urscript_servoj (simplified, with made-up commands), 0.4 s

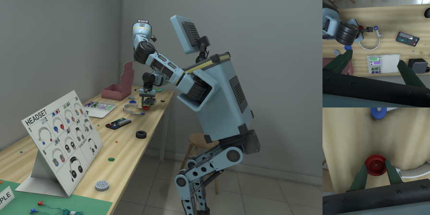R joints 106 19 -80 93 76 -95 129, 510 -46 32, 0 1 -100, 83 55 1, 43. L joints 147 14 -78 69 -71 115 -118, 522 73 379, 0 0 -100, 0 100 0, 110. Torso joints 346. Base. Camera -296 1514 586, 38 -87 -30, -90 -43 10
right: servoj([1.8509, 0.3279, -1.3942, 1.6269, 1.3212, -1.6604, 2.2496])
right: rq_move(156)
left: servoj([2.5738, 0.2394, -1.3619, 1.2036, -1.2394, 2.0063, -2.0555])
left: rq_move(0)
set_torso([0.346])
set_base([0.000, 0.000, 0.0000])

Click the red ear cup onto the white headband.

right: servoj([1.8426, 0.3291, -1.3978, 1.6240, 1.3123, -1.6510, 2.2460])
right: rq_move(177)
